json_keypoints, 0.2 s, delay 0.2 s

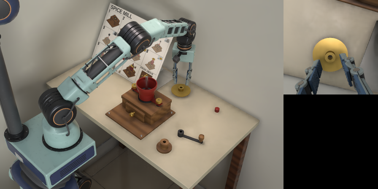R 671 -43 72, 0 -1 -100, -51 86 -1, 42. Base. Camera -498 -915 1240, 54 52 -66, 70 -72 0
{"arm": {"points": [672.0, -41.8, 191.8, 687.5, -69.7, 72.0, 655.5, -16.1, 71.6]}, "base": [0.0, 0.0, 0.000]}

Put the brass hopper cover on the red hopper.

{"arm": {"points": [671.8, -43.2, 164.3, 687.3, -71.0, 44.5, 655.3, -17.5, 44.2]}}
